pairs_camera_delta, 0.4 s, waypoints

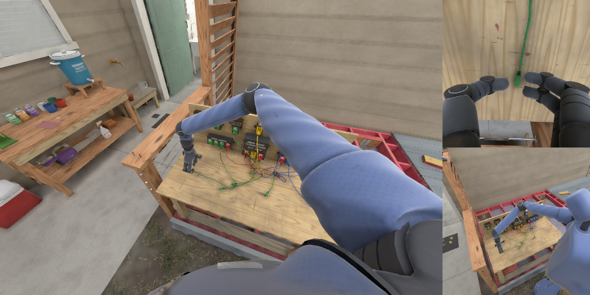R -207 145 1066, -1 70 71, -33 67 -66, 25, tips 0 -24 158, 15 23 160, -15 23 160. Camera 912, 0 -69 -72

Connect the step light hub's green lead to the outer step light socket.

position x=+2 y=+38 z=+27 rotation rx=+0.5 ry=+5.1 rz=+5.5 grip=+1 thumb thumb_x=+0 thumb_y=+0 thumb_z=+0 index index_x=+0 index_y=+0 index_z=+0 middle middle_x=+0 middle_y=-1 middle_z=+0
